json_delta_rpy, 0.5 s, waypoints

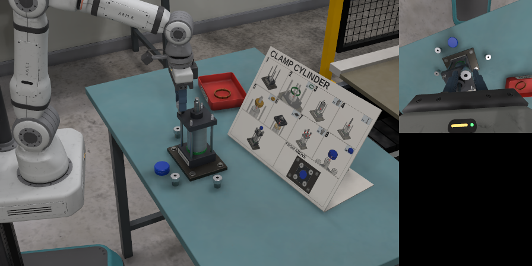R 471 -76 192, 0 1 -100, -8 100 1, 35. Camera 336 -1386 1027, 12 81 -58, 99 -14 0

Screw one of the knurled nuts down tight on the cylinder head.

{"arm": {"position": {"x": 0.6, "y": 0.7, "z": -0.6}, "rotation": {"roll": 0.1, "pitch": 0.4, "yaw": 49.6}}}
